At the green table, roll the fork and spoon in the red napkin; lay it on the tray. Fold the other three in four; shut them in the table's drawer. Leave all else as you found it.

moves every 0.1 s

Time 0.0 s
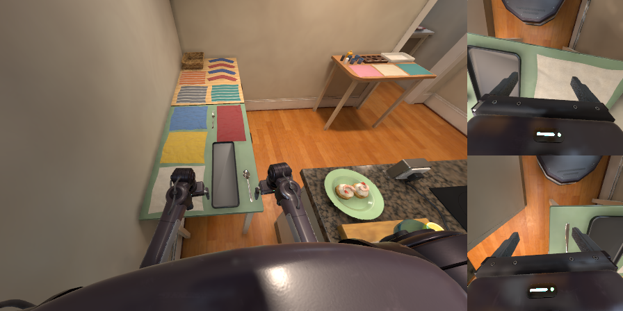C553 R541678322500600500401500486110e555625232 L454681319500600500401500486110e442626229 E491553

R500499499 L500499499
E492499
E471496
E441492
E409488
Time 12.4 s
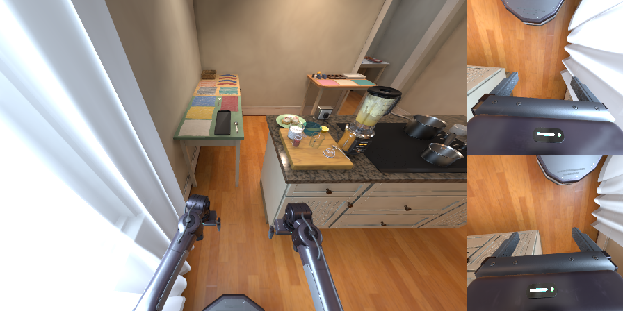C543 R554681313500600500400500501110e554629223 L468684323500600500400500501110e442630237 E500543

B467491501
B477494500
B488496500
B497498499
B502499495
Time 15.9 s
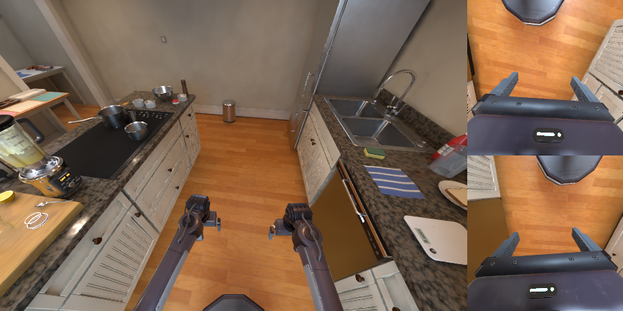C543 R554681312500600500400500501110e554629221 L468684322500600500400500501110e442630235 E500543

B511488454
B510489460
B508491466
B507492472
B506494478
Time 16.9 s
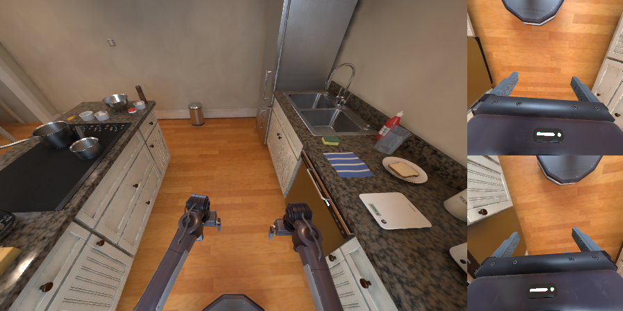C543 R554681312500600500400500501110e554629222 L468684323500600500400500501110e442630236 E500543

B506501500
B509501500
B511501500
B514501500
B516501500
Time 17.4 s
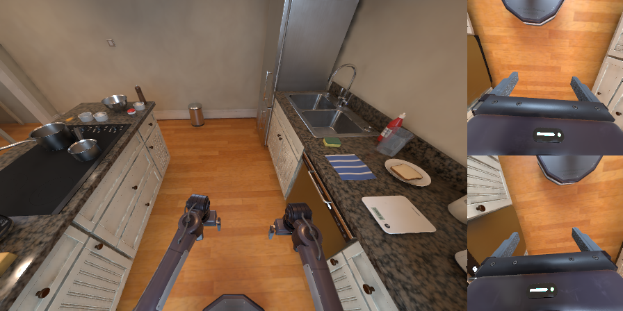C543 R554681313500600500400500501110e554629222 L468684323500600500400500501110e442630236 E500543

B518501500
B520501501
B522502501
B524502500
B527502500
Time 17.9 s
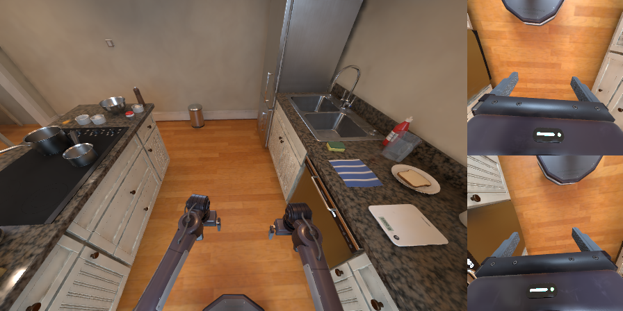C543 R554681313500600500400500501110e554629222 L468684323500600500400500501110e442630236 E500543

B529502500
B531502500
B533503500
B535503501
B537503500
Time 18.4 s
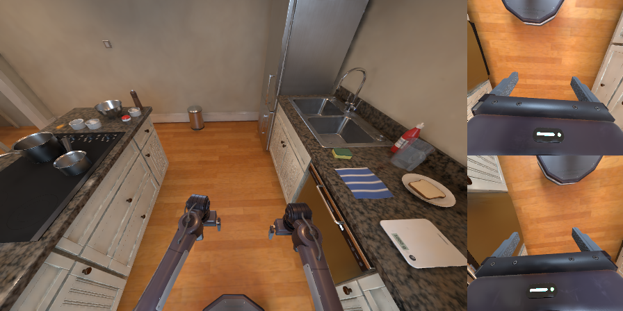C543 R554681313500600500400500501110e554629222 L468684323500600500400500501110e442630236 E500543

B539503500
B540503500
B542503501
B544503501
B546503500
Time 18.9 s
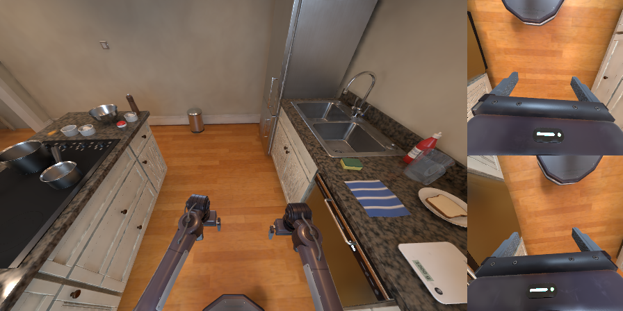C543 R554681313500600500400500501110e554629222 L468684323500600500400500501110e442630236 E500543

B547503500
B548504500
B550504501
B551504501
B553504500
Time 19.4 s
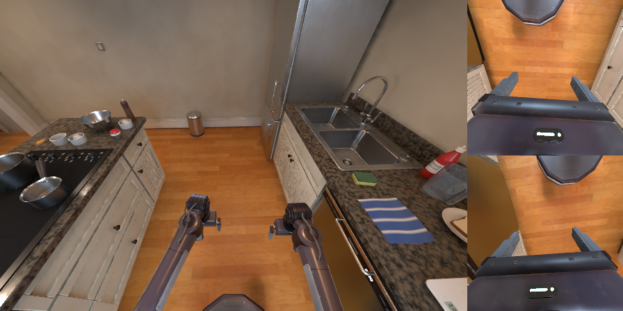C543 R554681313500600500400500501110e555629222 L468684323500600500400500501110e442630236 E500543

B554504500
B554504500
B555504501
B556504501
B557504501
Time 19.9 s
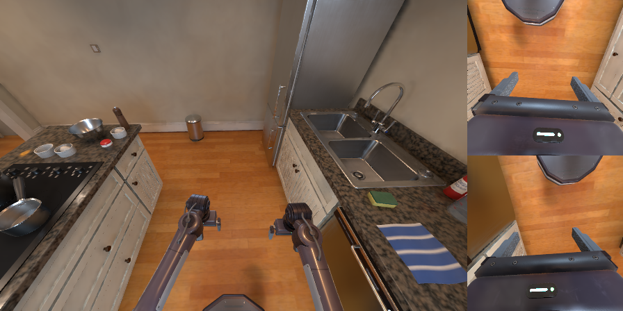C543 R554681312500600500400500501110e555629222 L468684323500600500400500501110e442630236 E500543

B558505500
B559505500
B559504500
B559504501
B560505501
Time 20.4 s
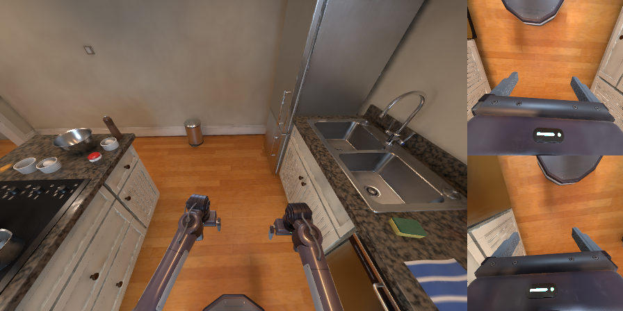C543 R554681312500600500400500501110e555629222 L468684323500600500400500501110e442630236 E500543

B560505500
B560504500
B560504500
B560505501
B560505501
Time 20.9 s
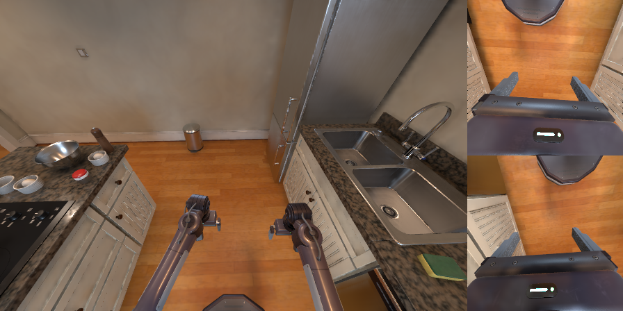C543 R554681312500600500400500501110e554629222 L468684323500600500400500501110e442630236 E500543

B560504501
B560504500
B559505500
B558505500
B558504501
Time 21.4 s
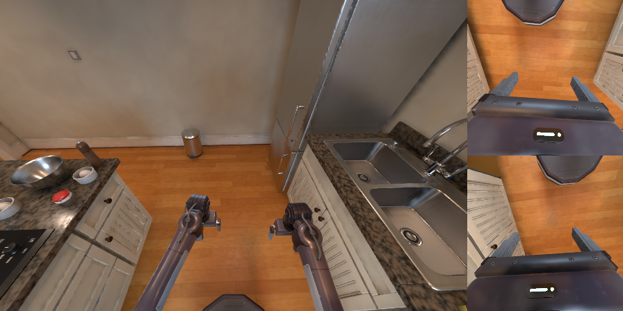C543 R554681312500600500400500501110e554629221 L468684322500600500400500501110e442630235 E500543

B558504501
B556504500
B555504500
B555504501
B554504501
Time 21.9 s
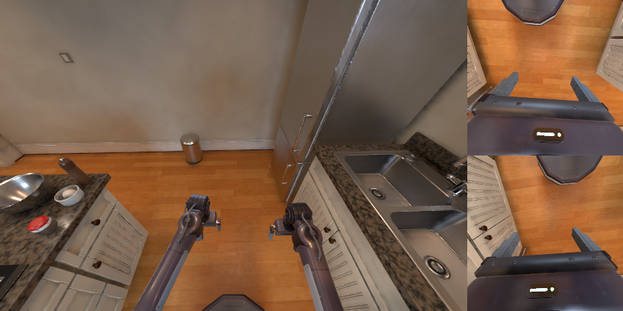C543 R554681312500600500400500501110e554629222 L468684323500600500400500501110e442630236 E500543

B552504500
B551504500
B550504500
B549504500
B548504501
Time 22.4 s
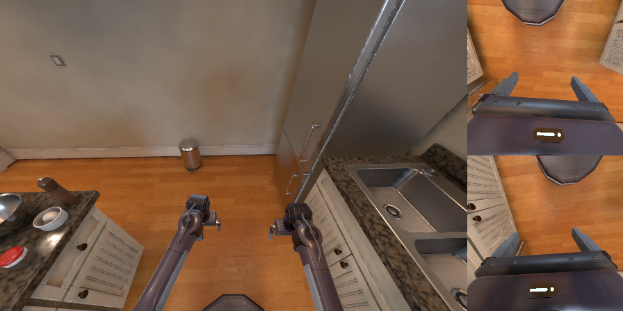C543 R554681312500600500400500501110e554629224 L468684322500600500400500501110e442630238 E500543

B546503501
B544503500
B542503500
B541503500
B539503501
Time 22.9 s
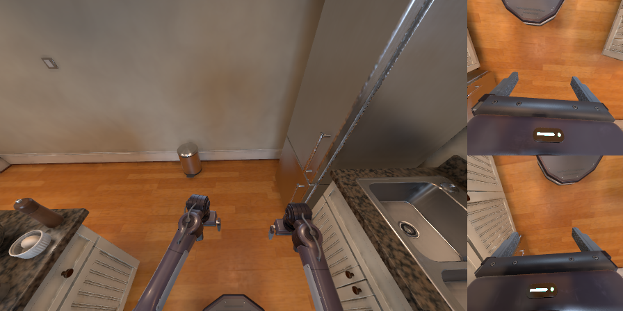C543 R554681312500600500400500501110e555629221 L468684322500600500400500501110e442630236 E500543

B537503501
B535503500
B534502500
B531502500
B529502500
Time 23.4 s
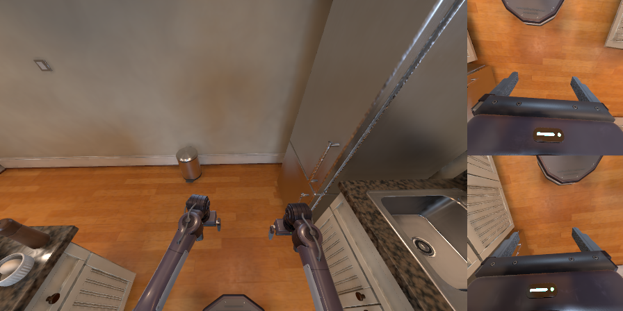C543 R554681312500600500400500501110e555629221 L468684322500600500400500501110e442630235 E500543

B527502500
B525502500
B523502500
B521502500
B519501501
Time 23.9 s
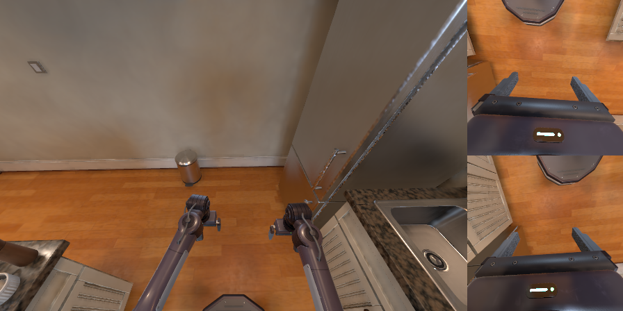C543 R554681312500600500400500501110e555629221 L468684322500600500400500501110e442630235 E500543

B516501500
B514501500
B511501500
B509501500
B507501500
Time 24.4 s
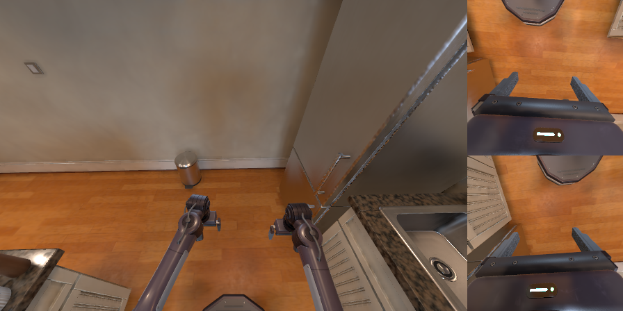C543 R554681312500600500400500501110e555629221 L468684322500600500400500501110e442630235 E500543

B505500500
hold
hold
hold
hold
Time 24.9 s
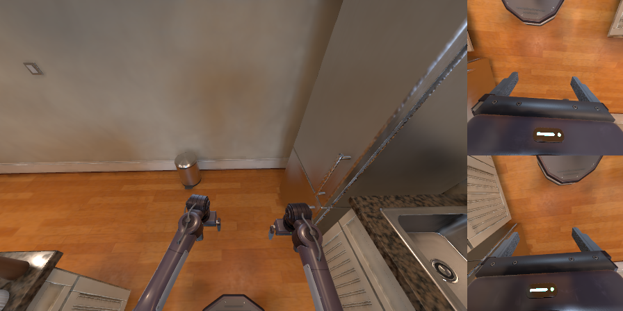C543 R554681312500600500400500501110e554629222 L468684323500600500400500501110e442630236 E500543

hold
hold
B501500500
B505500501
B511501503
